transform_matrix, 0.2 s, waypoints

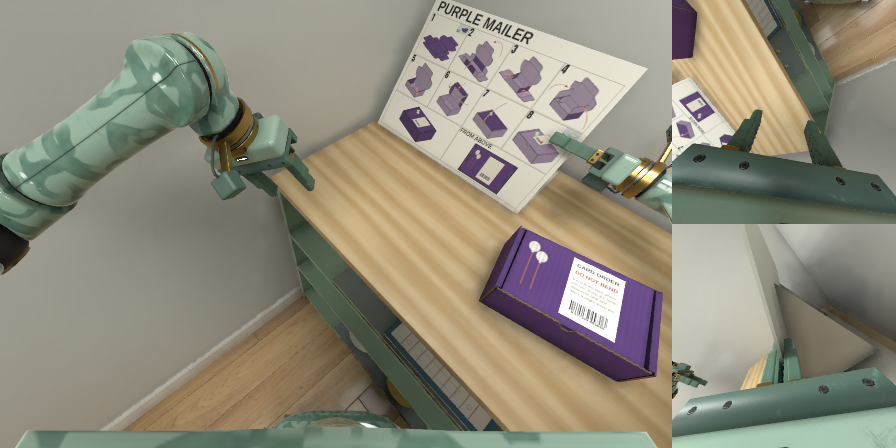R 614 -428 942, 75 66 -1, 57 -66 -50, 3. L 478 76 960, 15 -39 -91, 15 92 -37, 60. Base. Head 0 55. Camera 161 0 1306, 57 0 -82, 0 -100 0
right matrix: 0.334 0.568 0.753 0.614 -0.369 -0.656 0.658 -0.428 0.867 -0.498 -0.010 0.942; gripper: 0.003
left matrix: -0.977 0.152 0.151 0.478 0.082 0.916 -0.392 0.076 -0.198 -0.371 -0.907 0.960; gripper: 0.060
base: 0.000 0.000 0.000
head: 0.002 0.961

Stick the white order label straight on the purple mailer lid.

right matrix: 0.327 0.573 0.751 0.596 -0.376 -0.650 0.660 -0.428 0.867 -0.498 0.003 0.943
left matrix: -0.976 0.156 0.153 0.478 0.085 0.917 -0.390 0.076 -0.201 -0.367 -0.908 0.960
head: 0.005 0.961
